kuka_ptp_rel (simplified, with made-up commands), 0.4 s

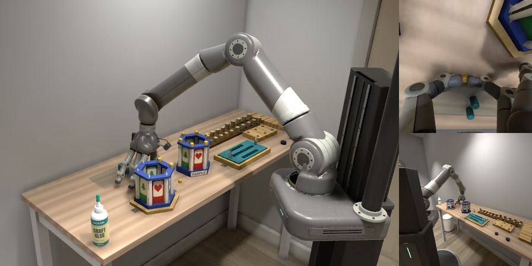R joints 51 43 24 91 -27 56 -95, 580 -306 8, 7 10 -99, 57 81 12, 7, tips 0 -18 158, 30 114 166, 0 12 159, -30 114 165. Torso joints 646. Base. Camera 524 1062 788, -10 -91 -40, -100 9 4

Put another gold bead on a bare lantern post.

PTP_REL {A1 0.19, A2 -3.13, A3 0.68, A4 -0.67, A5 0.01, A6 4.30, A7 -1.56}
GRIP(0.0)
SET_thumb({thumb_x 0.0, thumb_y 1.3, thumb_z -0.7})
SET_index({index_x 0.0, index_y 1.4, index_z -1.0})
SET_ring({ring_x 0.0, ring_y 4.2, ring_z -2.7})
